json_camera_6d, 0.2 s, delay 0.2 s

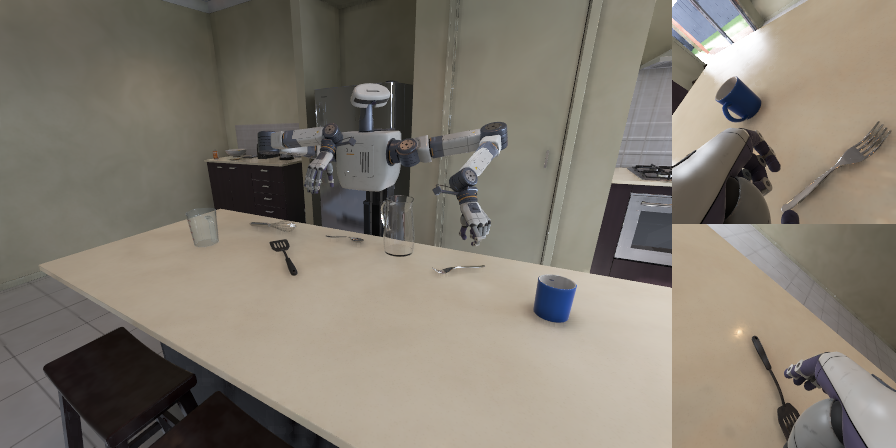R -49 -145 1247, 4 95 32, -54 29 -79, 96, tips 15 -12 123, 21 106 124, 4 106 125, -13 107 122, -28 104 102. L 447 67 1060, 3 94 33, -13 -32 94, 26, tips 16 -18 106, 16 -75 107, 6 -43 75, -10 -40 66, -22 -39 60. Base. Camera 1373, -4 -95 -32
{"right": {"position": [-0.049, -0.145, 1.247], "rotation": [0.841, 0.142, -0.522, -0.540, 0.290, -0.790], "gripper": 0.096, "thumb": [0.015, -0.012, 0.123], "index": [0.021, 0.106, 0.124], "middle": [0.004, 0.106, 0.125], "ring": [-0.013, 0.107, 0.122], "little": [-0.028, 0.104, 0.102]}, "left": {"position": [0.447, 0.067, 1.060], "rotation": [-0.992, 0.072, -0.108, -0.125, -0.321, 0.939], "gripper": 0.026, "thumb": [0.016, -0.018, 0.106], "index": [0.016, -0.075, 0.107], "middle": [0.006, -0.043, 0.075], "ring": [-0.010, -0.040, 0.066], "little": [-0.022, -0.039, 0.060]}, "base": [0.000, 0.000, 0.000]}

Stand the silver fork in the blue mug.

{"right": {"position": [-0.049, -0.145, 1.248], "rotation": [0.841, 0.142, -0.522, -0.540, 0.291, -0.790], "gripper": 0.096, "thumb": [0.015, -0.012, 0.123], "index": [0.021, 0.106, 0.124], "middle": [0.004, 0.106, 0.125], "ring": [-0.013, 0.107, 0.122], "little": [-0.028, 0.104, 0.102]}, "left": {"position": [0.455, 0.122, 1.066], "rotation": [-0.975, 0.105, -0.197, -0.220, -0.309, 0.925], "gripper": 0.026, "thumb": [0.016, -0.018, 0.106], "index": [0.016, -0.075, 0.107], "middle": [0.006, -0.044, 0.075], "ring": [-0.010, -0.040, 0.066], "little": [-0.021, -0.038, 0.060]}, "base": [0.000, 0.000, 0.000]}
